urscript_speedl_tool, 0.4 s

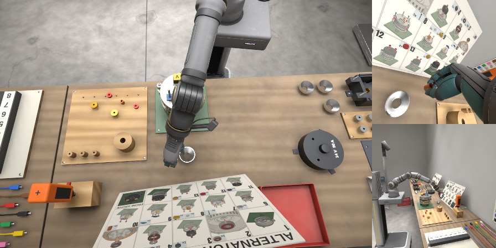R -27 582 108, 0 100 0, -45 0 -89, 5, tips 13 29 104, 20 50 105, 5 45 106. Base. Camera 674, 1 94 35, 100 -1 0

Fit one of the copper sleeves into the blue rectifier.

speedl(in_tool([-0.020, -0.118, -0.094, 0.00, 0.00, -0.51]), a=5)
rq_move(255)
set_thumb([0.000, 0.000, 0.000])
set_index([0.000, 0.000, 0.000])
set_middle([0.000, 0.000, 0.000])
set_base([0.000, 0.000, 0.000])
